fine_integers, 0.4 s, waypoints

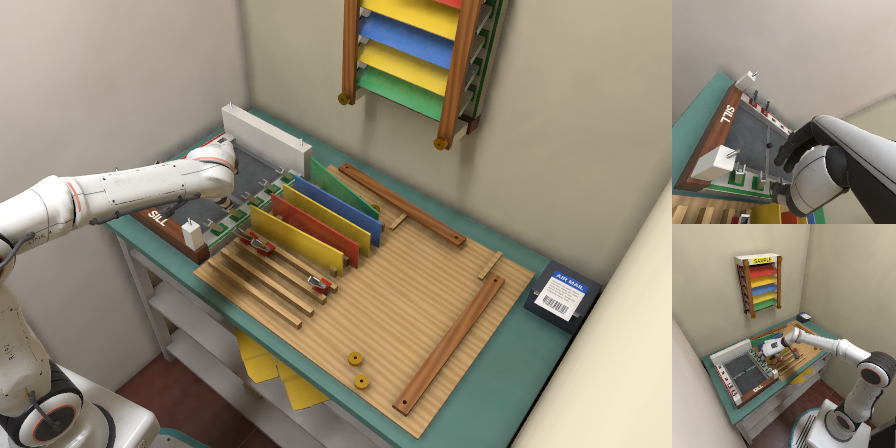R 627 -9 143, 35 -6 -93, 57 81 16, 27, tips 21 42 176, 34 90 178, 9 91 178, -14 57 94, -31 55 85. Base. Camera -129 -638 1034, 64 28 -72, 42 -91 2
62730,-929,14341,8751,26350,790,2702,2085,4226,17638,3393,9039,17772,901,9077,17776,-1382,5704,9369,-3057,5513,8470,0,0,0

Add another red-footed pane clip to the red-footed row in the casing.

59022,-11926,13231,8852,26456,420,2661,2100,4221,17635,3401,9125,17849,899,9083,17773,-1385,5710,9387,-3030,5512,8471,-5,-4,-1
